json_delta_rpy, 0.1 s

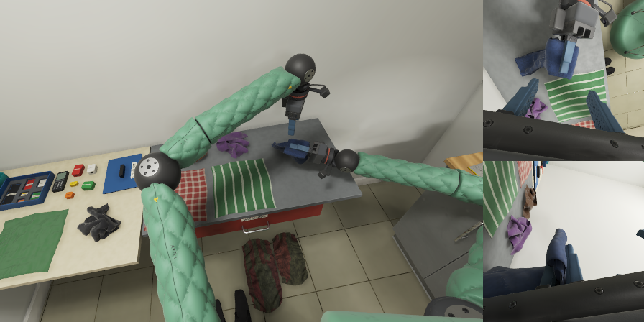R 753 -186 932, 58 81 9, -37 16 91, 8. L 753 -181 1052, -1 0 -100, -81 59 1, 75. Base. Camera 145 148 1645, 64 -13 -75, -28 -96 -7

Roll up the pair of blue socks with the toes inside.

{"right": {"position": {"x": 1.6, "y": 0.9, "z": -0.1}, "rotation": {"roll": -4.6, "pitch": -5.1, "yaw": -0.4}, "grip": 0.06}}
